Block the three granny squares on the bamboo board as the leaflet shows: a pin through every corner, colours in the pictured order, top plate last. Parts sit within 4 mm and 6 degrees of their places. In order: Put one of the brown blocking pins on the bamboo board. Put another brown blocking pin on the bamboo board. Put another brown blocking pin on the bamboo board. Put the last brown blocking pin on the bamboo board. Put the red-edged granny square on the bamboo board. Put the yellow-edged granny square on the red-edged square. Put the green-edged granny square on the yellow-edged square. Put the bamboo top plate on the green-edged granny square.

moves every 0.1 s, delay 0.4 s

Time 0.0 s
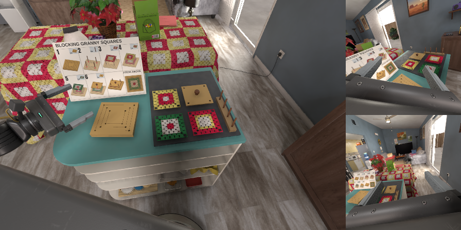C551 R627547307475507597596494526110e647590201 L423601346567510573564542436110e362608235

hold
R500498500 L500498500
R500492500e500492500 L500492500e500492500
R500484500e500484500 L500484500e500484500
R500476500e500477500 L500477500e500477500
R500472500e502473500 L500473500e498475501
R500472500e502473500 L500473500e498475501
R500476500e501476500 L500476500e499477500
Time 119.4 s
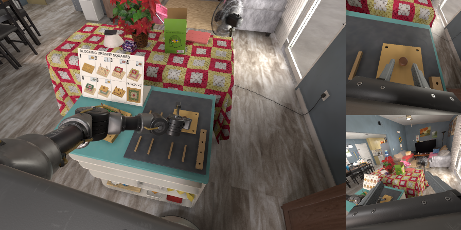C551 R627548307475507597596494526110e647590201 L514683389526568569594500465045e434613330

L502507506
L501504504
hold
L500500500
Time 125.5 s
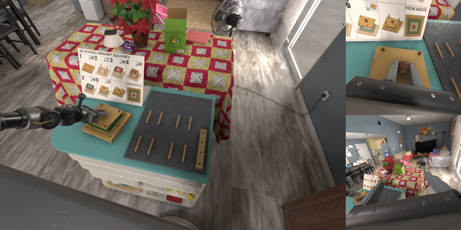C551 R627548307475507597596494526110e647590201 L405674392537568564586501449026e362583307

L499499499500500500500
hold
hold
hold
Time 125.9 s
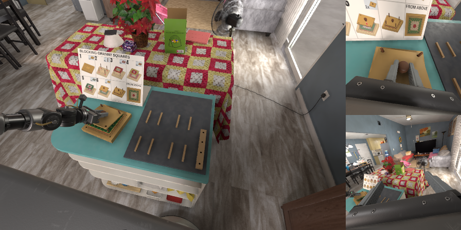C551 R627548307475507597596494526110e647590201 L405676393537567564586501449026e363585307

hold
hold
hold
hold
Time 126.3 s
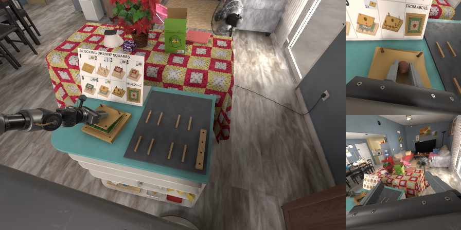C551 R627548307475507597596494526110e647590201 L405676392537567564586501449026e363584307

L500499499500500499500
L500498499501501498500
L500496500503501498500
L500495500505500498500
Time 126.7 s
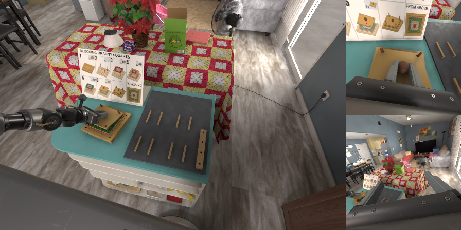C551 R627548307475507597596494526110e647590201 L405676393537567564586501449026e363584307

L500495500505500497500
L500495499506500496500
L500495500507500496500
L500495499507500496500
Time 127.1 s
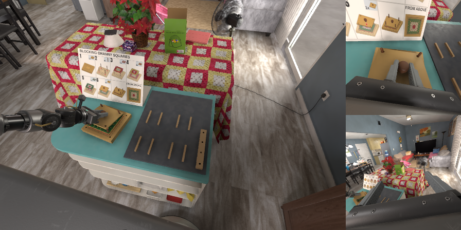C551 R627548307475507597596494526110e647590201 L405675393539565566586500448026e363584306

L500495499506500496500
hold
hold
hold
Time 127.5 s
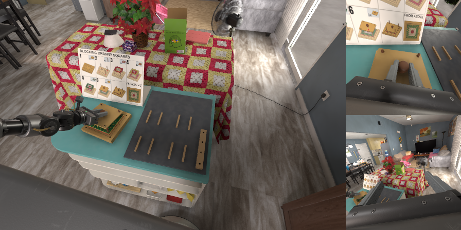C551 R627548307475507597596494526110e647590201 L405673393542557571586500449026e362586304

hold
L500499500
L500498500501502499500
L500498501
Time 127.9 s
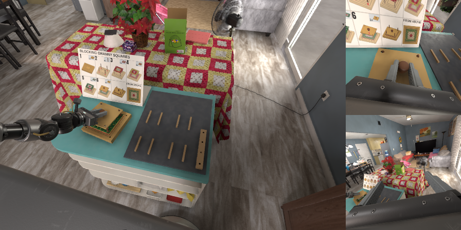C551 R627548307475507597596494526110e647590201 L405672392544553573586500449026e362587303

L501499502500502499500
L501500502
L500501501500500500500
L501501499
L501501498
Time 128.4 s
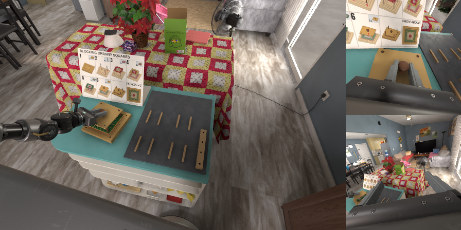C551 R627548307475507597596494526110e647590201 L405672393545552572585500447026e362587303

L500500497
L499501497
L498500497
L498501498
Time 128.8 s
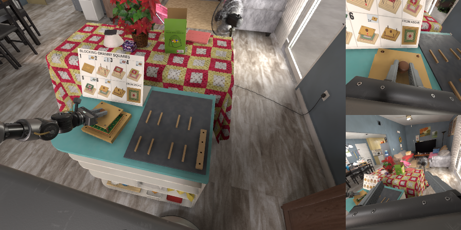C551 R627548307475507597596494526110e647590201 L406672393546552572585499447026e362588304

L497500500
L497500502
L498500502
L500500503
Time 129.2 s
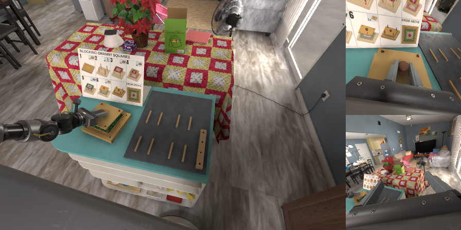C551 R627548307475507597596494526110e647590201 L405673392546552572585499447026e362588303

L501501502
L502500502
L502501500
L501501499
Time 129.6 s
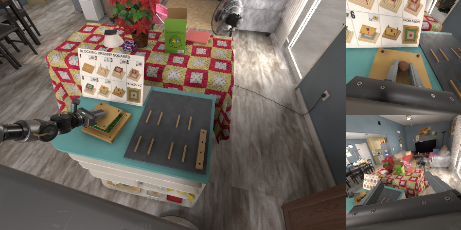C551 R627548307475507597596494526110e647590201 L404673392546552572585499447026e362588303

L501501498
L500500498
hold
hold
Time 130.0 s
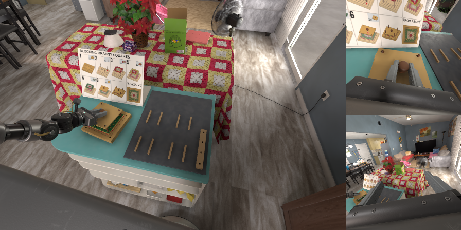C551 R627548307475507597596494526110e647590201 L405673393546552572585499447026e363588304

hold
L500501500
L500502500499500500500
L501503500498500500500
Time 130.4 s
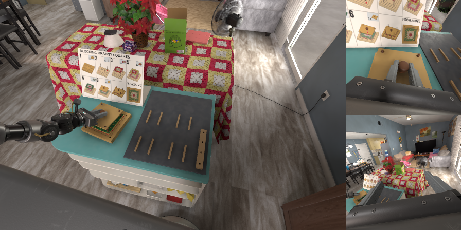C551 R627548307475507597596494526110e647590201 L405674392546552572585499447026e363589303

L501503501497500500500
L501504501497500500500
L500505501497500501500
L500506500
L500505500498500500500
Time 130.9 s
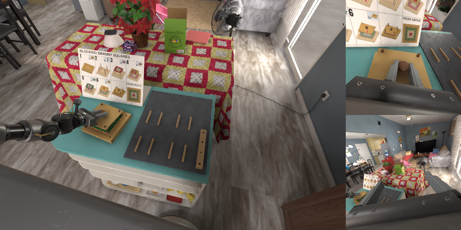C551 R627548307475507597596494526110e647590201 L405675393546553571585498447026e363589304

L500505499497500500500
L499504500
L500504500498499501500
L500504500
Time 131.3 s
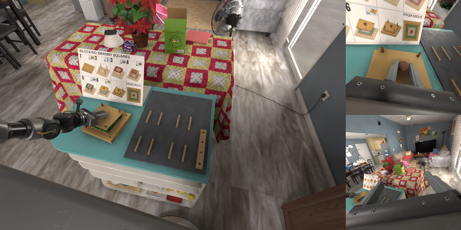C551 R627548307475507597596494526110e647590201 L405677393546556569585497447026e364589305

L500504500498500501500
L499505499496501502500
L499506498495501503500
L499507498494500504500
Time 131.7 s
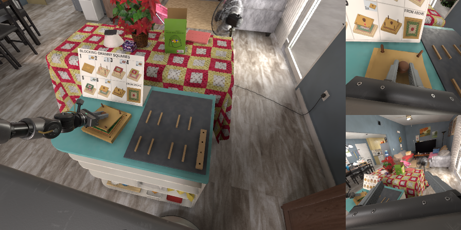C551 R627548307475507597596494526110e647590201 L405679393545558568585496447026e365590306

L499507498495500505500
L499505498495501504500
L499505498496501503500
L500503500
